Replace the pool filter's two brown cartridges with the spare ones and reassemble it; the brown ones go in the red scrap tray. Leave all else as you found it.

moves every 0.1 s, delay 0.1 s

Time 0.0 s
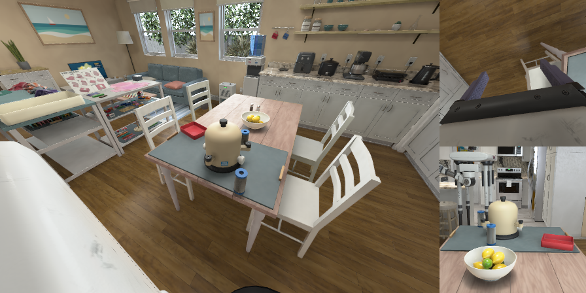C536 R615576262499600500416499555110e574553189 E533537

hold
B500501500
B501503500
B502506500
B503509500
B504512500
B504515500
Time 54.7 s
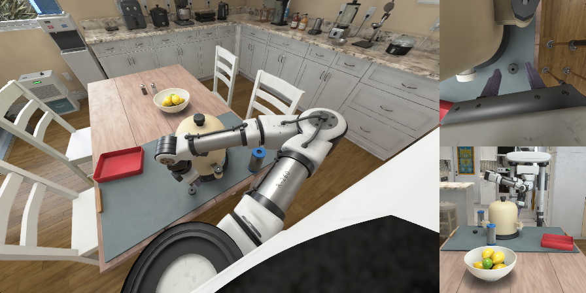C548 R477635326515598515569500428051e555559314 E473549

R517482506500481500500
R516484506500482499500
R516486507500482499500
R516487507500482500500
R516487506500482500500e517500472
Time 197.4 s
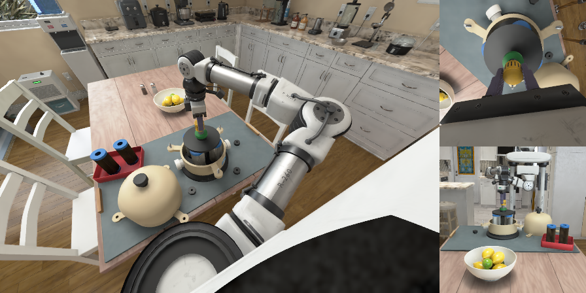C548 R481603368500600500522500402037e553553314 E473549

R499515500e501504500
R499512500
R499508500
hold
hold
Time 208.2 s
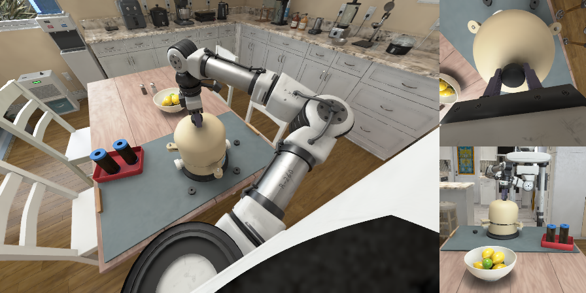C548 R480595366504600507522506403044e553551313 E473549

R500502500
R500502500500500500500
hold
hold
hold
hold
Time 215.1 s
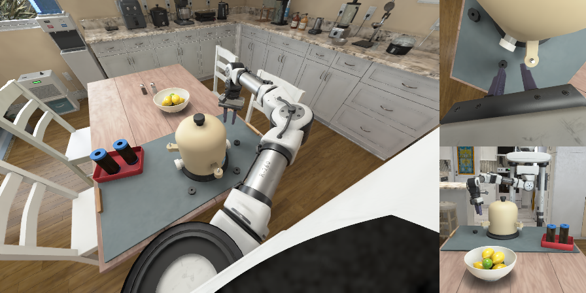C548 R514624397492598481407500537039e545562323 E473549

R528540496500515500500e516516491
R519548497500511500500e511521495
R511550499500506500500e505524499
R504544500500503500500
R501533500
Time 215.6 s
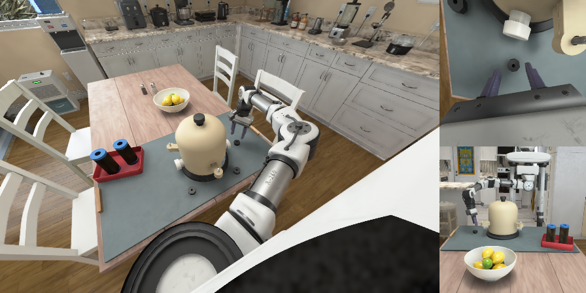C548 R525647396488598482417500556051e552572319 E473549

R500518500
hold
R500500500
hold
R500501500
R500506500
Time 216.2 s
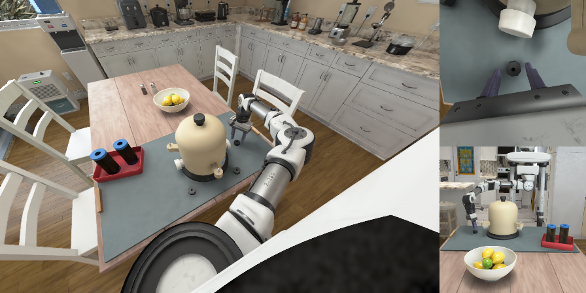C548 R525654396488598483417500556051e552577320 E473549

R499512500
R499515500
R499514500
R500509500
hold
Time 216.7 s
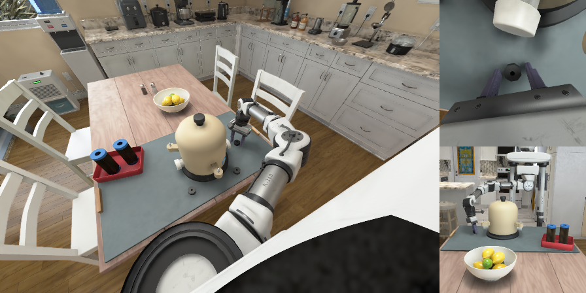C548 R525660396488598483417500556051e551580320 E473549

hold
R500500499500501500478
hold
R500500500500500500500
hold
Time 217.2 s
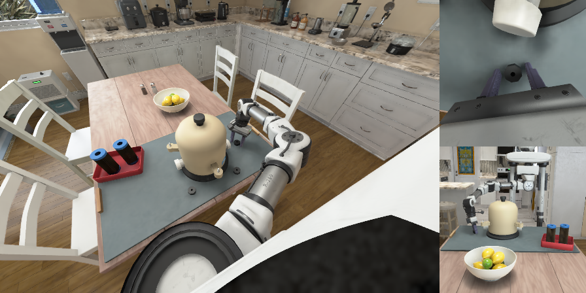C548 R525660396488598483418500557050e552581320 E473549

hold
hold
R500498500
R500486500500500500495
R499472501e501483499
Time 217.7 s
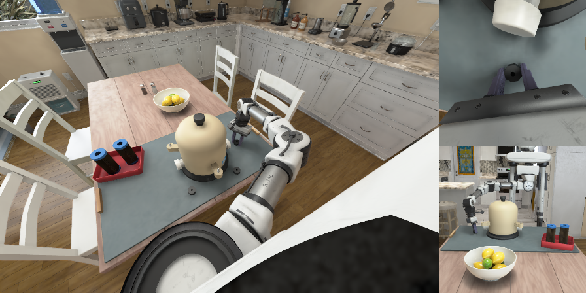C548 R525659396488598483417500556033e551581320 E473549

R495459502e499475500
R489452503500499500500e496474502
R483450506e491475505
R478451508500498500500e486477508
R473454510e481480511
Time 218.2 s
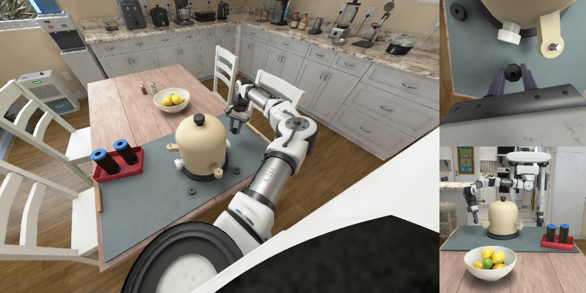C548 R519636398488598483417500555033e550569320 E473549

R469458512500498500500e476483514
R468464512499498500500e473486514
R470474511500498500500e475489513
R481497507500498500500
R494518503
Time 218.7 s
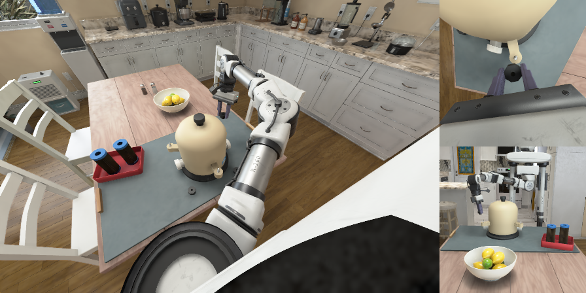C548 R503617404489598482415500552033e538560327 E473549

R500520500
R501510500
R500503500
R500502500
hold
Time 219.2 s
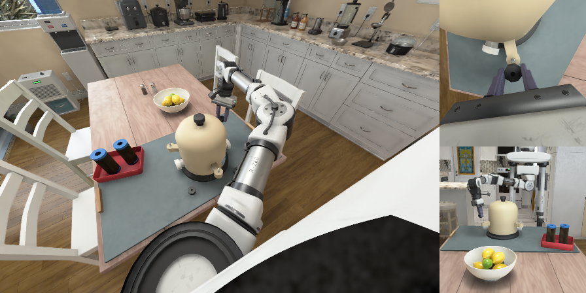C548 R503624404489598482414500552033e537563328 E473549

hold
hold
R497502496
R494504492
R494505492
R495505493
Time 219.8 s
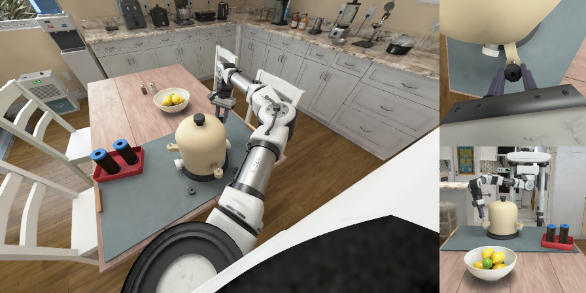C548 R502625402489598482414500552033e538563327 E473549

R497506496
R499506499
R500506500
R500507500
R500508500
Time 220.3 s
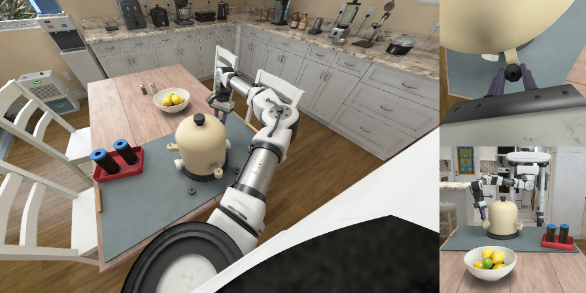C548 R500628400489598482414500552033e540565327 E473549

R500507500e500500499
R500505500
hold
hold
R500500500
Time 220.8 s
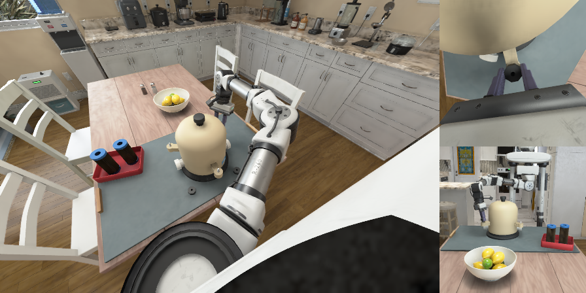C548 R501630401489598482414500552033e540565327 E473549

R500500500500500500510
R500500500500500500505
hold
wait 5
R507500508
R513501514
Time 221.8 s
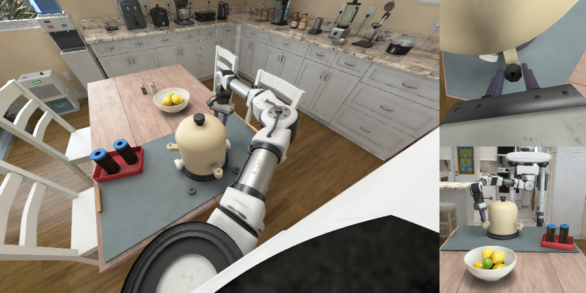C548 R501630401489598482414500552038e540565327 E473549

R507501512
R498501506
R491501495
R490500486
R487500482
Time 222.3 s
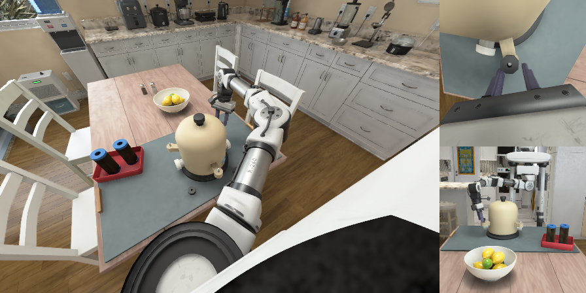C548 R502631404489598482414500552038e537567329 E473549

R488500482e511493493
R494500487e509493493
R503500494
R509500505
R511500514
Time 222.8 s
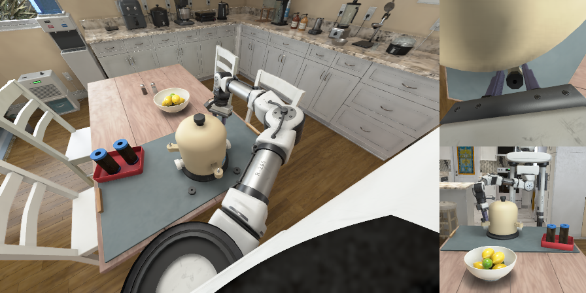C548 R499631397489598482414500552038e543564325 E473549

R513500518
R512500518
R507500513
R498500506
R491500495
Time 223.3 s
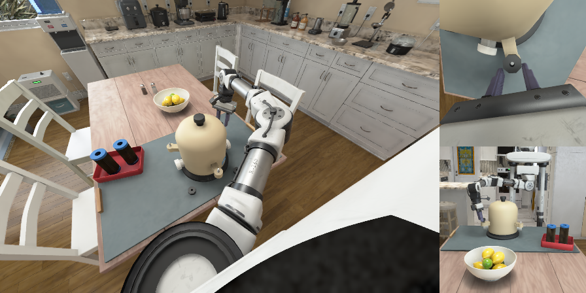C548 R504631405489598482414500552038e537567329 E473549

R489500486
R487500482e513493491
R489500483e511492492
R494500487
R503500494
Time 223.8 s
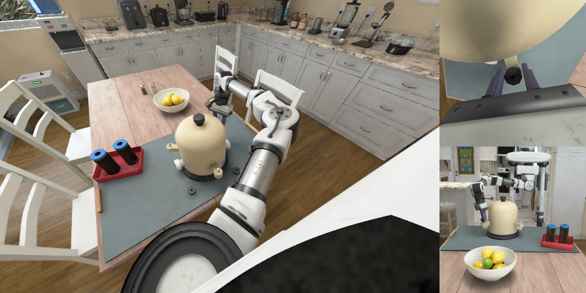C548 R498631398489598482414500552038e541565326 E473549

R509500505
R511500514
R513500518
R513501518
R507501513
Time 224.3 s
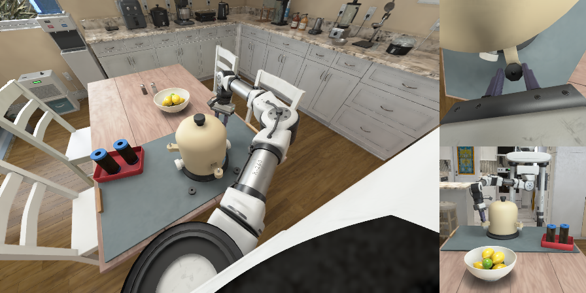C548 R502631402489598482414500551038e540566327 E473549

R498500506
R491500496
R489500486
R487500482e512492492
R488500482
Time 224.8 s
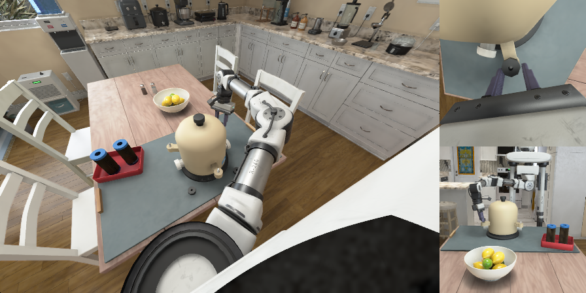C548 R501631402490598482414500552038e538567328 E473549

R494500487
R503500494
R509500505
R511500514
R513500518
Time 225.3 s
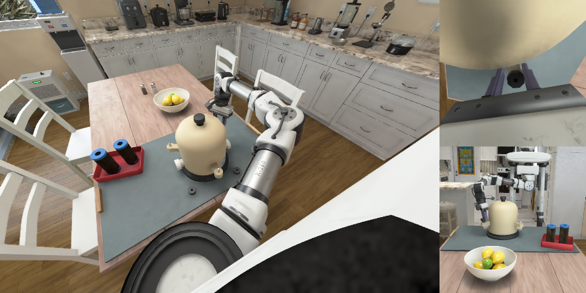C548 R500631398489598482414500551038e542565326 E473549

R512500518
R507500513
R498500506
R491500495
R489500486e510492493
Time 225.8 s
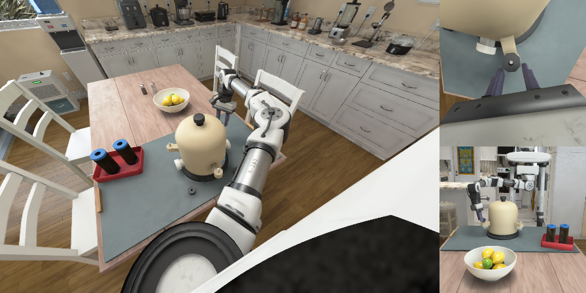C548 R503631405489598482414500552038e536568329 E473549

R487500482
R488500482
R494500487
R503500494
R509500505
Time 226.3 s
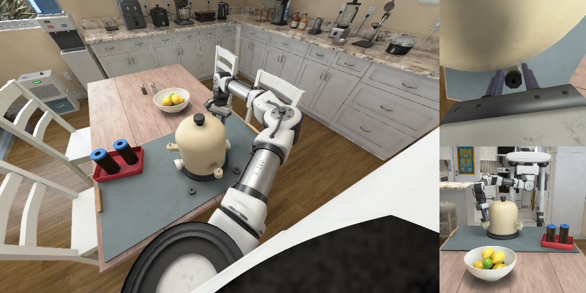C548 R498631397490598482414500552038e542565326 E473549

R511500514
R513501519
R512501518
R507501513
R498500506
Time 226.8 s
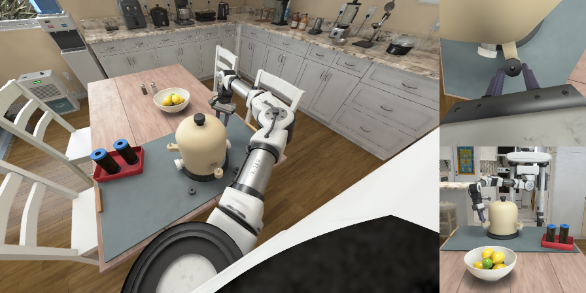C548 R503631404489598482414500552038e538567328 E473549

R491500495
R489500486e510492493
R487500482
R488500482
R490500489
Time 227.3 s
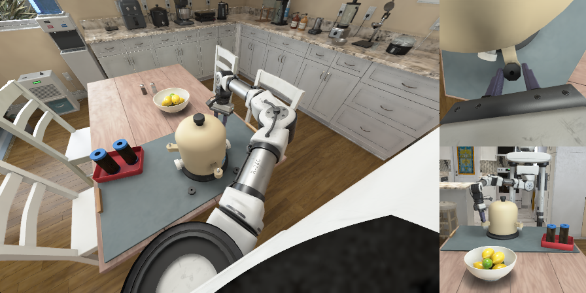C548 R500631400490598482414500552038e539566327 E473549

hold
hold
hold
R503500498
R507500498
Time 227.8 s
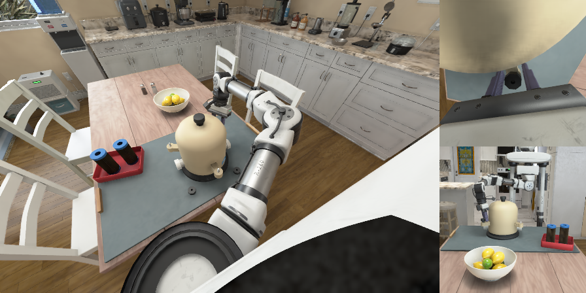C548 R498631397489598482414500552038e541565326 E473549

R510500505
R511500514
R513500519
R513500518
R507500513
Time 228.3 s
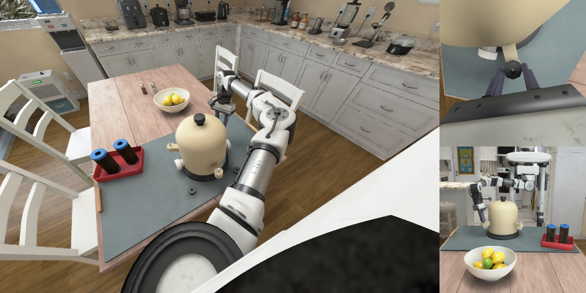C548 R503631403489598482414500551038e539567328 E473549

R498500506
R491500495
R489500486e511493492
R488500482e513492491
R489500482e512492491
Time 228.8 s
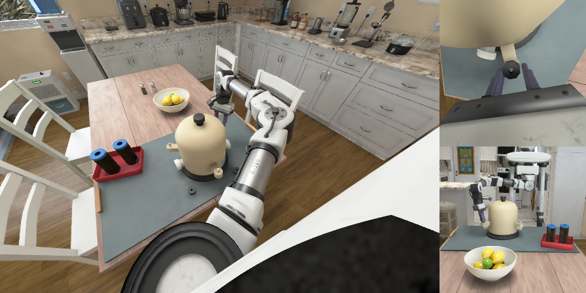C548 R500631401490598482414500552038e538567328 E473549

R494500487e509496494
R503500494
R509500505
R511500514
R513500519
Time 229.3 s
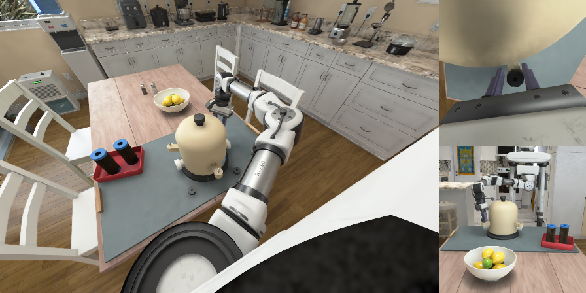C548 R500632399489598482414500551038e542565326 E473549

R513500518
R507501513
R498501507
R491500496
R489500486
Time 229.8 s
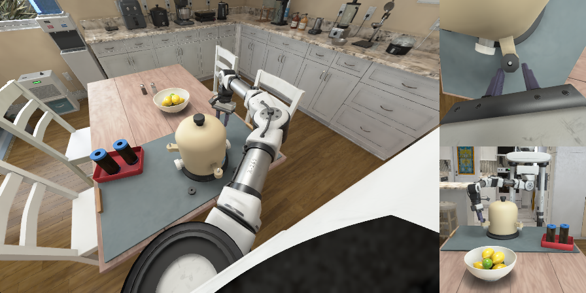C548 R502632405489598482414500552038e536568330 E473549

R487499481e514492490
R488499482e511491492
R494500487
R503500494
R509500505
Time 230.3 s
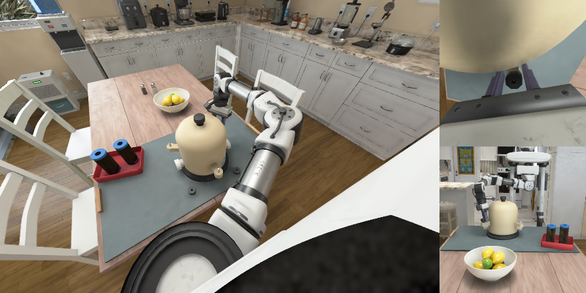C548 R499632397489598482414500552038e542565326 E473549

R511500514
R513500518
R512500518
R507500513
R498500506
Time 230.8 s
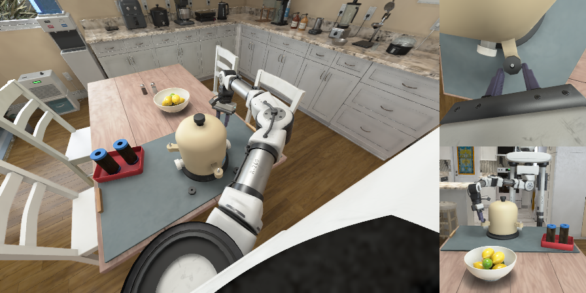C548 R504632404489598482414500552038e538568328 E473549

R491500495
R489500486
R487500482e513493491
R488500483e511493492
R494500487e509494493
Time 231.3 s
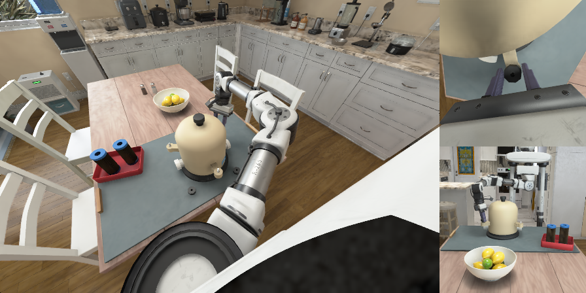C548 R499632399490598482414500552038e540566327 E473549

R503500494
R509500505
R511500514
R513500518
R511500517
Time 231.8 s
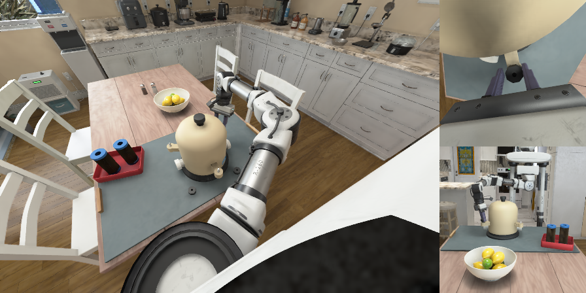C548 R501632401489598482414500551038e541566327 E473549

R502501506
R490501493
R484500483
R487499480e513492491
R499500493e505495496
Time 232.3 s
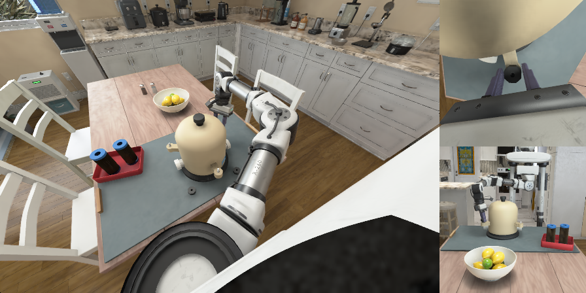C548 R499632399490598482414500552038e540567327 E473549

R514500511
R517500521
R514500521
R502500506
R487500489
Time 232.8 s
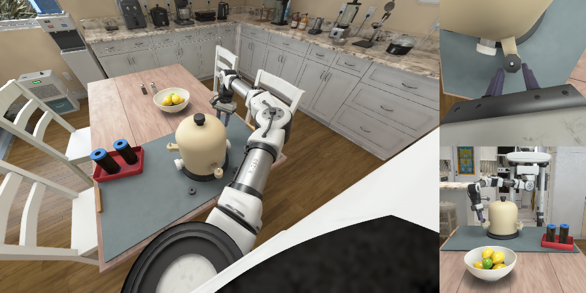C548 R504632405489598482414500552038e537567329 E473549

R483500480
R486500480e513491490
R499500494
R514500510
R517501520
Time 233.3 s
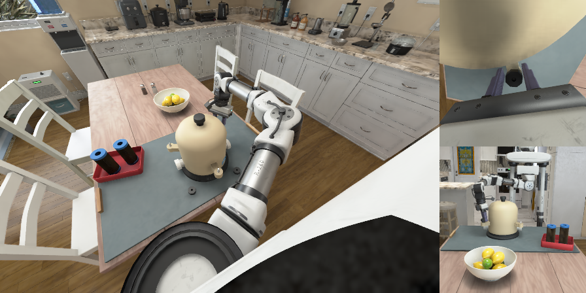C548 R500632399489598482414500552038e542565326 E473549

R515500521
R502500507
R488500491
R488500489
hold
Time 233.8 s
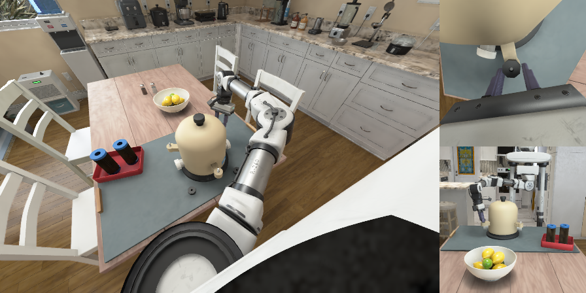C548 R501632402490598482414500552038e538567328 E473549

R497500500
R497500500
R496500498
R492500490e506493495
R489500484
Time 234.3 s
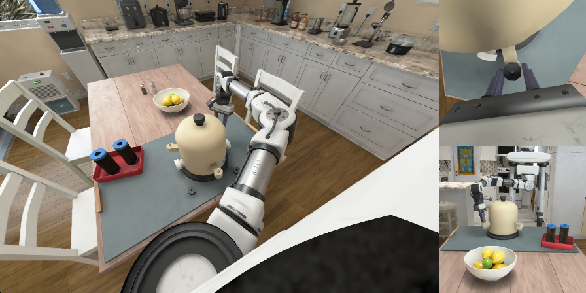C548 R500632401490598482414500552038e539567328 E473549

R497500495
R509500511
R509500512
R504500505
hold
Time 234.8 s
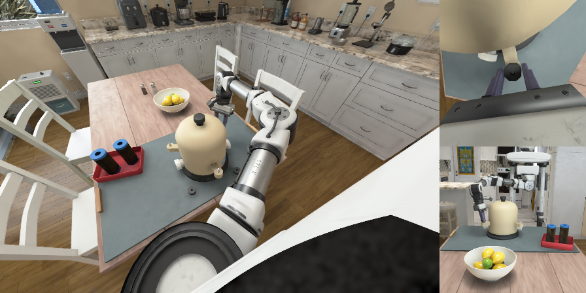C548 R501632401489598482414500552038e540566327 E473549

hold
R500500501500507500500
R500500501500513500500
R500500500500515500500
R500500500500514500500
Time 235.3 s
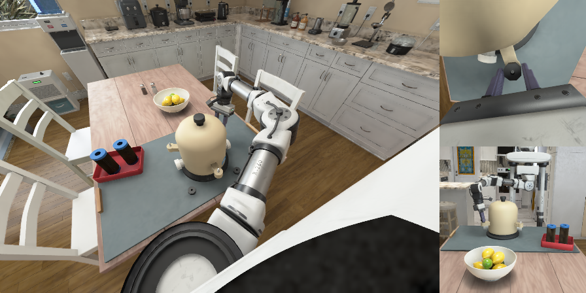C548 R501632401487598483421500562038e540566327 E473549

R500500500500509500500
hold
hold
R500500500500500500492
hold
hold
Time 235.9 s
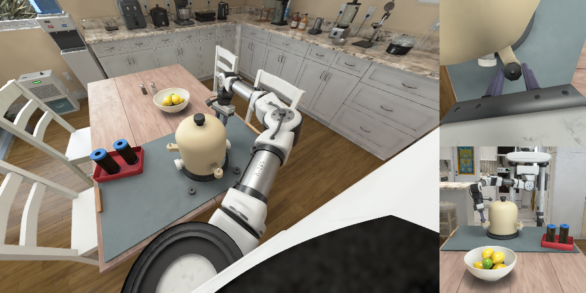C548 R501632401486598485429500570038e542566326 E473549

hold
R500500500500501500500
R500500500500508500495e503497497
R500500500500514500500
R500500500500511500500
hold
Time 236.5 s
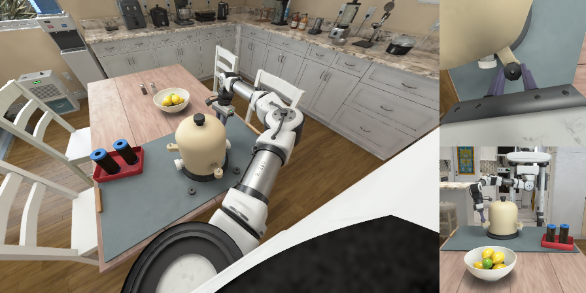C548 R501632401484598486436500577033e543566325 E473549

hold
R500500500500502500519
hold
hold
hold
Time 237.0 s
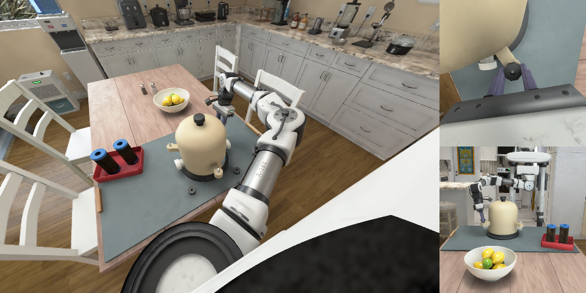C548 R501632401484598487439500579037e543566325 E473549

hold
hold
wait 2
R500487500500499500500
R500472500500497500500e498485497
R500458500501495500500e495478499
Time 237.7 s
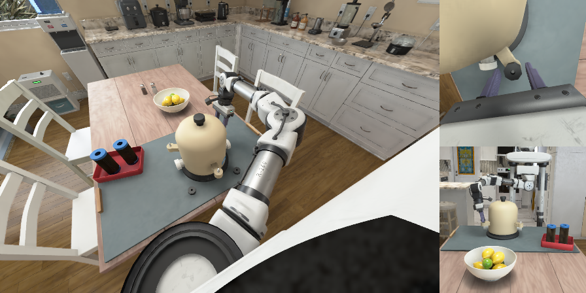C548 R501630401484598487439501579052e543565325 E473549

R500450499500493500500e493477498
R500446498500491500500e491477499
R499447497500490500500e489477500
R497450493499487500500e489478498
R495454488499484500500e491479497
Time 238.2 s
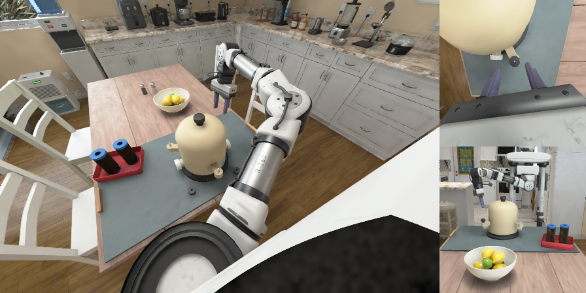C548 R501604401486598486429500570052e539552324 E473549

R495464484500482500500
R493473481500481500500
R493481479499481500500
R492486478499482500500
R492491478500482500500
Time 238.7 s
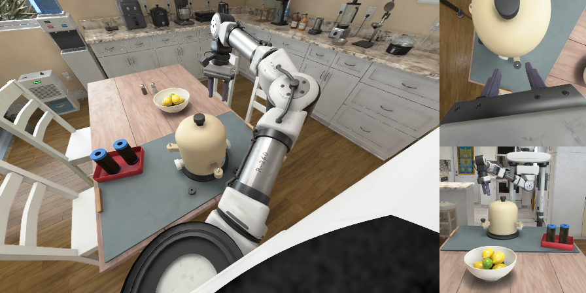C548 R498585392491598481410500543052e538544321 E473549

R492494477500481500500e507492491
R491497477500481500500e507493491
R491499477500482500500e508496492
R491501476499482500500e508498493
R492503476499481500500e508499494
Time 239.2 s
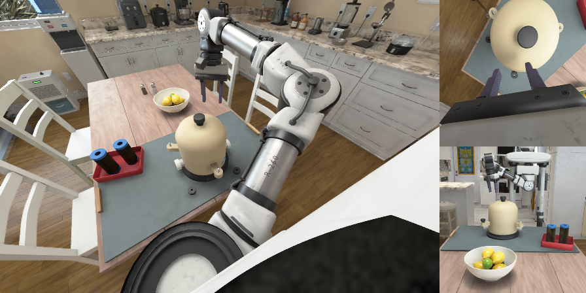C548 R493582379498598480400500509052e543540316 E473549

R491504476500481500500
R491504476500482500500
R491504476499482500500
R491504476499481500500
R491505476500481500500e505500495
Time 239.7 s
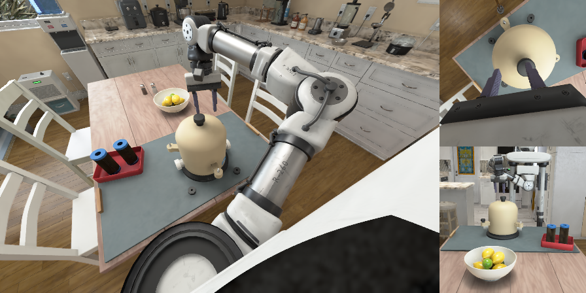C548 R489584366505598480403500474052e547541313 E473549

R490505476500482500500e504499495
R490504476500482500500e504501497
R491504476499481500500e504502498
R491505476499481500500
R490505476500482500500
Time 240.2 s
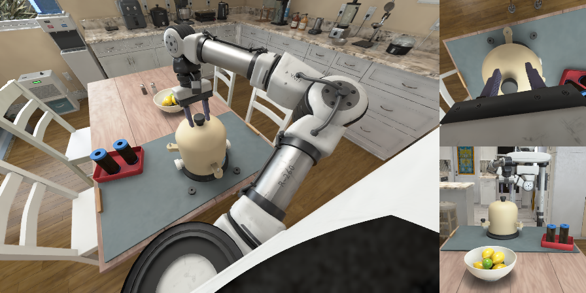C548 R484587353512598483419500442052e550541311 E473549

R490505477500482500500
R491507477500482500500
R491509477499481500500
R491511478499481500500e500505503
R490514478500482500500e499505503
